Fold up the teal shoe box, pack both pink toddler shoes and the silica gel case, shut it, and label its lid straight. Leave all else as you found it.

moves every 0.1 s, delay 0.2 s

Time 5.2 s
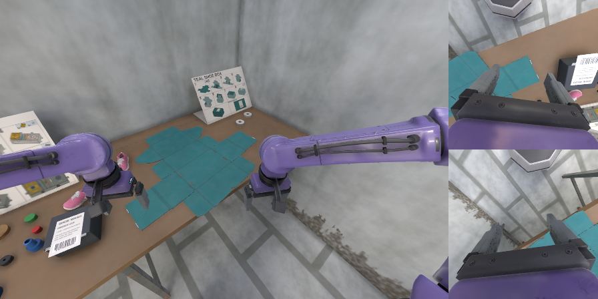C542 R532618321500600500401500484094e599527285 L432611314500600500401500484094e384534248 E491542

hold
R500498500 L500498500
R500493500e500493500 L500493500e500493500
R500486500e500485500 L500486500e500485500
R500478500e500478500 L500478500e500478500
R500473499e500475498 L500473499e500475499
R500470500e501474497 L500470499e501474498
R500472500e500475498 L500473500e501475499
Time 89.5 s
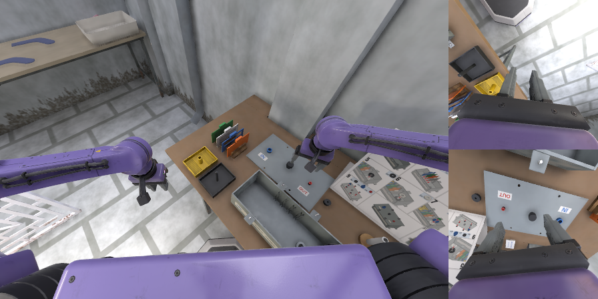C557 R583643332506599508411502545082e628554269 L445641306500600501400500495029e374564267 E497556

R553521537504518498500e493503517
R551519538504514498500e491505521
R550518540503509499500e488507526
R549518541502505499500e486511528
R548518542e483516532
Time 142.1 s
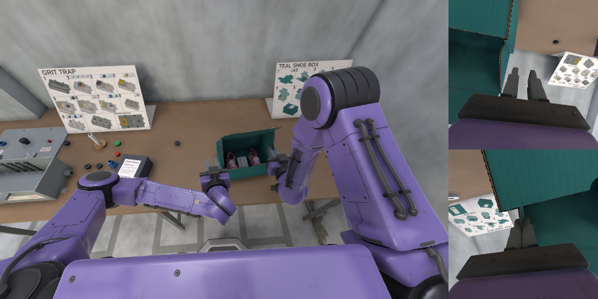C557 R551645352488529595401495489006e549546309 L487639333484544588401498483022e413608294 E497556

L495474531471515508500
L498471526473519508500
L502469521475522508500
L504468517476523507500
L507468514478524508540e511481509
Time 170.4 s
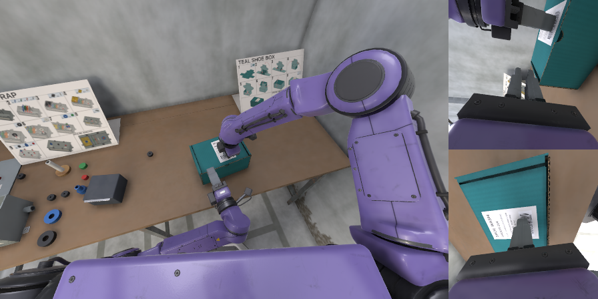C557 R504654350492598519540521411000e557540308 L488642324459505591502600495013e431643248 E497556

R520471501 L477480490500500500540
R534466503 L471474487500500500540
R546473502500500500540 L473475486
R553480504500500500540e549489486 L482483491
R555482505499500500540e551493484
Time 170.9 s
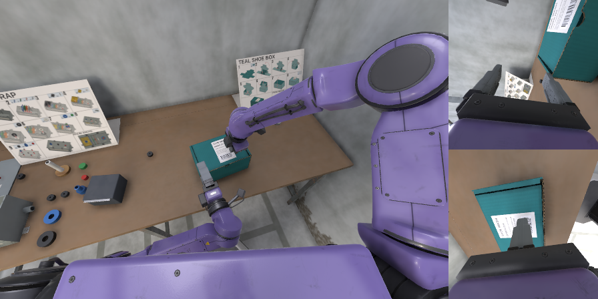C557 R513645351491598519540521411000e565534305 L480635321460506591502600495093e425642245 E497556

R556483506499500500540e550496482
R555482505499500500540e548497480
R555482504500500499526e546499477
R550483504
R533489503
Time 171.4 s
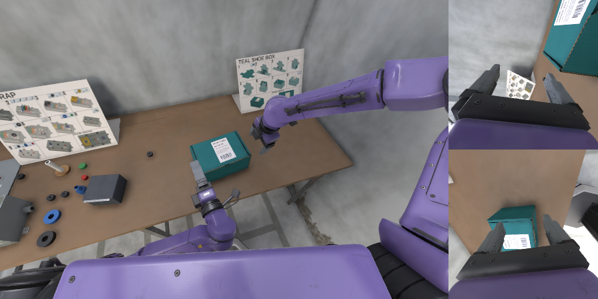C557 R538636352491598519540521411093e587530297 L477631319459505591502600495093e420641244 E497556

hold
R502500501
hold
hold
hold
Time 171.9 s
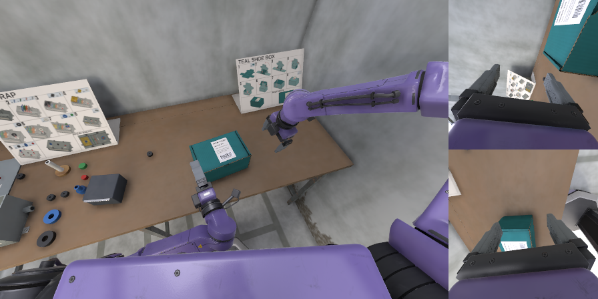C557 R549633353491598519540521411094e598530291 L477631319459505591502600495093e420641244 E497556

hold
R501499500 L501500499
R501499500
hold
hold
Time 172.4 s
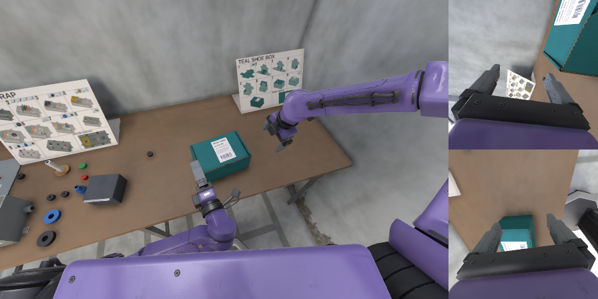C557 R549632353492598519540521411094e598530291 L477631319459505591502600495093e420641244 E497556

L482500493
L463500487e461487488
L450500483
L447500483
L448500483
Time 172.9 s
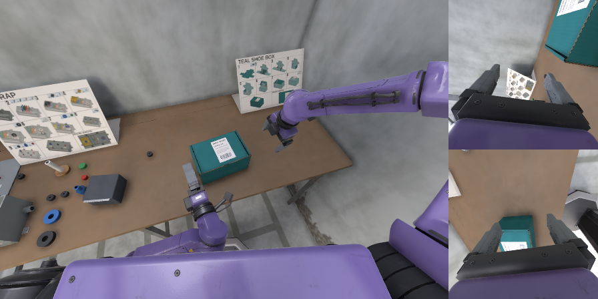C557 R549632353492598519540521411094e598530290 L469631316459505591502600495093e414640241 E497556

L452499484
L469499489
L485500494
hold
L500500500
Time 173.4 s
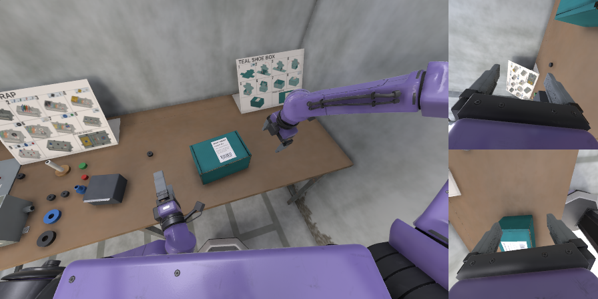C557 R549632353492598519540521411094e598530291 L449631310460505591502600495093e392626233 E497556

hold
hold
hold
hold
hold
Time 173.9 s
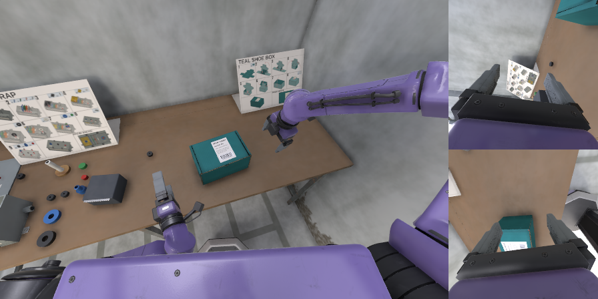C557 R549632353492598519540521411094e598530291 L449631309459505591502600495093e391626233 E497556

hold
hold
hold
hold
hold
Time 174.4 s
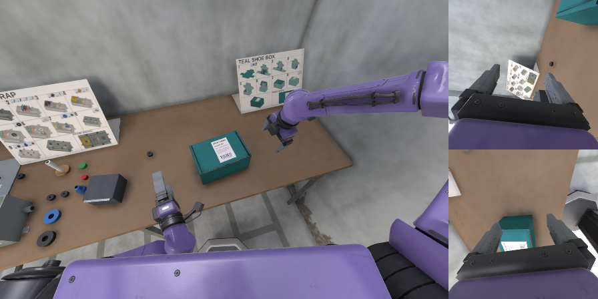C557 R549632353492598519540521411094e598530291 L449631309459505591502600495093e391626233 E497556

done
